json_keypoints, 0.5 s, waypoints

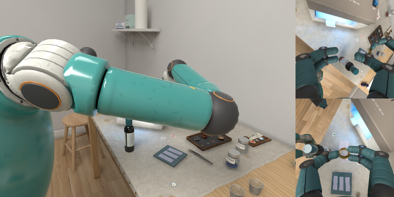R 482 -249 912, 14 55 -82, 96 -26 -1, 18, tips 0 -21 130, 12 14 130, -12 15 131. L 470 -129 936, 33 -39 -86, 10 -89 45, 36, tips 0 31 131, 12 -22 131, -12 -22 131. Base. Camera -203 -515 1226, 88 34 -33, 36 -93 1
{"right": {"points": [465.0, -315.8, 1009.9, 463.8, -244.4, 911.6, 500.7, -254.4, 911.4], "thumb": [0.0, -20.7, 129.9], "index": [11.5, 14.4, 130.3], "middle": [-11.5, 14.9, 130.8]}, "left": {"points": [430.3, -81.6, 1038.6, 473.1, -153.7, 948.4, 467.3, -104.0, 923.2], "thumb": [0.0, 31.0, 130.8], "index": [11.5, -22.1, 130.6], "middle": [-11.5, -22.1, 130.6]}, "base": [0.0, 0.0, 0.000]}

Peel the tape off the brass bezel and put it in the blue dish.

{"right": {"points": [465.0, -315.8, 1010.0, 471.3, -246.4, 911.6, 493.5, -252.5, 911.4], "thumb": [0.0, -15.0, 128.1], "index": [11.5, 7.8, 126.6], "middle": [-11.5, 8.4, 127.7]}, "left": {"points": [455.0, -72.9, 1048.3, 475.8, -158.8, 964.2, 476.0, -123.1, 939.1], "thumb": [0.0, 21.7, 128.8], "index": [11.5, -17.6, 130.0], "middle": [-11.5, -17.6, 130.0]}, "base": [-0.1, 0.0, 0.000]}
